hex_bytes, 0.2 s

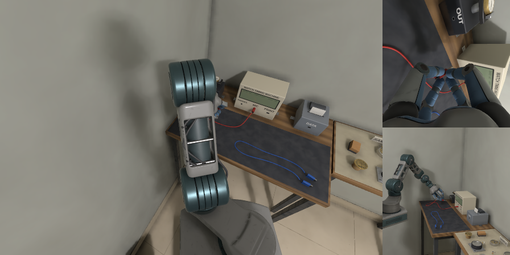R 140 632 618, 51 73 45, 86 -42 -29, 11, tips 0 -19 157, 12 0 154, 0 11 154, -19 0 157. Base. Camera 1513, 0 79 61, 100 0 0

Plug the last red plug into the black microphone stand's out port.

8E06CD8378909396E6FFF8008187F77E78007EE8007E67F18278007E7800800800
